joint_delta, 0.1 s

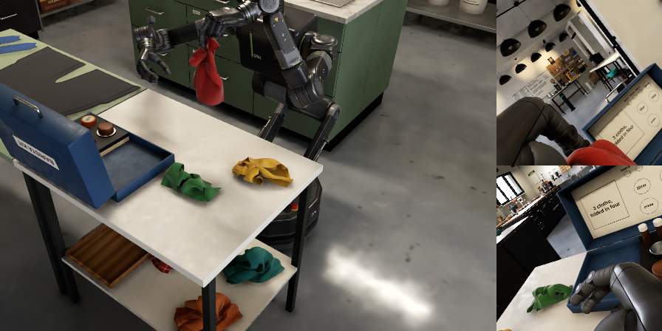R joints 48 59 -21 114 91 -48 61, 519 -173 204, 2 92 -38, 100 -3 0, 45, tips 15 17 124, 24 77 126, 6 77 125, -10 40 66, -21 39 60. L joints 97 21 -30 100 47 -90 27, 577 83 417, 53 -24 -81, -74 34 -58, 0, tips 14 -35 125, 24 -49 125, 7 -51 126, -10 -43 56, -22 -42 51. Torso joints 181. Base. Camera 1643 998 1044, -65 -45 -61, -59 81 3

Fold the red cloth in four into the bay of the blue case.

R471450483504470553509501t500500500i500500500m500500500l500500500 L499511510524512482508500t506458477i492521489m496522486r500500500l500500500 B500500500
